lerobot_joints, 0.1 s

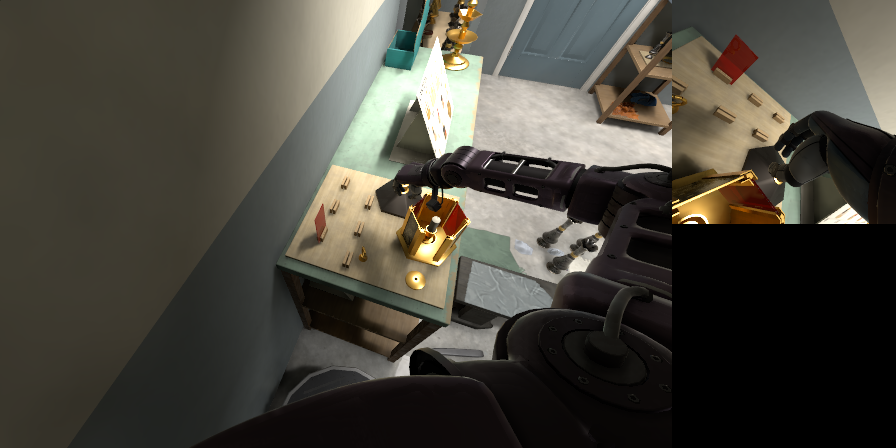R joints 60 71 -86 94 68 -28 -6, 502 -342 172, 13 -18 -98, 83 55 1, 15, tips 13 25 104, 20 53 105, 5 53 105, -9 34 56, -18 34 49. Torso joints 810. Base. Head -18 56. Camera 118 -25 719, 53 -17 -83, -31 -95 0
{"j1.pos": 59.8, "j2.pos": 71.4, "j3.pos": -86.1, "j4.pos": 94.0, "j5.pos": 67.9, "j6.pos": -27.7, "j7.pos": -5.6, "grip.pos": 19, "thumb_x.pos": 12.8, "thumb_y.pos": 25.3, "thumb_z.pos": 104.1, "index_x.pos": 19.7, "index_y.pos": 53.3, "index_z.pos": 105.4, "middle_x.pos": 5.0, "middle_y.pos": 53.1, "middle_z.pos": 105.4, "ring_x.pos": -8.6, "ring_y.pos": 33.6, "ring_z.pos": 55.7, "little_x.pos": -18.0, "little_y.pos": 33.7, "little_z.pos": 49.5, "t1.pos": 810.0, "forward.pos": 0.0, "left.pos": 0.0, "turn_left.pos": 0.0, "pan.pos": -17.9, "tilt.pos": 56.1}

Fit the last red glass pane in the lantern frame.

{"j1.pos": 64.5, "j2.pos": 67.8, "j3.pos": -89.5, "j4.pos": 89.7, "j5.pos": 87.7, "j6.pos": -29.4, "j7.pos": -19.6, "grip.pos": 19, "thumb_x.pos": 12.8, "thumb_y.pos": 24.6, "thumb_z.pos": 104.1, "index_x.pos": 19.5, "index_y.pos": 52.9, "index_z.pos": 105.3, "middle_x.pos": 4.9, "middle_y.pos": 53.3, "middle_z.pos": 105.5, "ring_x.pos": -8.7, "ring_y.pos": 33.3, "ring_z.pos": 55.3, "little_x.pos": -17.9, "little_y.pos": 32.7, "little_z.pos": 50.3, "t1.pos": 809.4, "forward.pos": 0.0, "left.pos": 0.0, "turn_left.pos": 0.0, "pan.pos": -17.8, "tilt.pos": 56.1}
